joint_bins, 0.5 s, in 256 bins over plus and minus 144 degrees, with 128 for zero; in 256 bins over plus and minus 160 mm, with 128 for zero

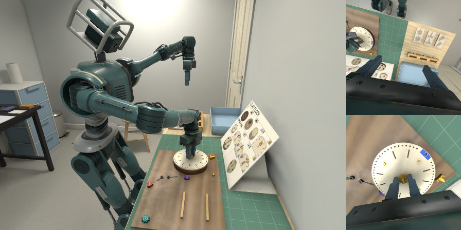R joints 85 24 -106 91 -96 72 -73, 461 -82 861, 0 -1 -100, 62 78 -1, 24. L joints 116 50 -91 104 -69 104 -124, 419 225 1158, 0 0 -100, 0 100 0, 110. Torso joints 421. Base. Camera 490 -903 1420, -13 91 -39, 99 14 -1

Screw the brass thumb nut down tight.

126 128 130 128 127 129 183 33 128 128 128 128 128 128 128 255 130 128 128 128
